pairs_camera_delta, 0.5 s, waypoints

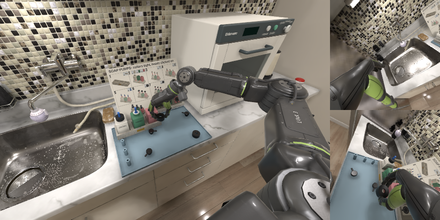R -21 26 610, 1 76 65, -100 -3 5, 33, tips 14 23 124, 24 71 125, 6 71 125, -10 42 57, -22 42 51. L -532 89 104, 0 75 66, 47 58 -67, 96, tips 15 12 123, 21 -106 124, 4 -106 125, -13 -107 122, -28 -104 102. Base. Head -28 41. Camera 1405, 0 -75 -66

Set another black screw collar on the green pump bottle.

R: position x=-94 y=-53 z=-4 rotation rx=-0.1 ry=-26.8 rz=-22.7 grip=-15 thumb thumb_x=+1 thumb_y=+16 thumb_z=-3 index index_x=-1 index_y=-8 index_z=-2 middle middle_x=+0 middle_y=-9 middle_z=-3 ring ring_x=+0 ring_y=+1 ring_z=-1 little little_x=+1 little_y=-1 little_z=+1 | L: position x=-1 y=+0 z=+0 rotation rx=+0.1 ry=+0.0 rz=+0.0 | base forward=+0 left=+0 turn_left=+0.0
